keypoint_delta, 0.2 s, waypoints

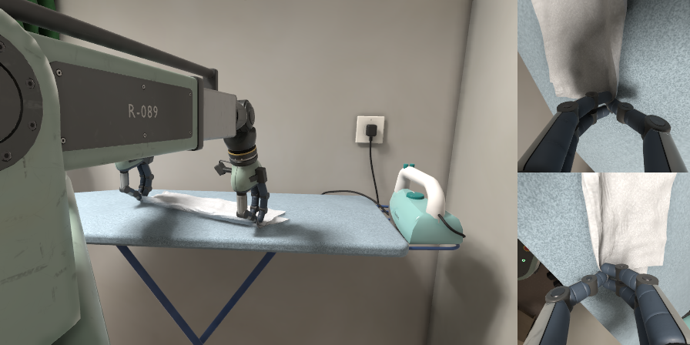R -8 274 749, 15 95 26, 48 -30 82, 0, tips 0 -4 141, 12 5 144, -12 5 144. L -327 273 935, 15 96 25, -48 29 -82, 0, tips 0 14 143, 12 3 144, -12 2 144. Camera 1182, 0 22 98, 100 -1 0

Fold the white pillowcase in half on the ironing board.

R500500500t500499499i500501499m500501499 L500500500t500493497i500496499m500497499
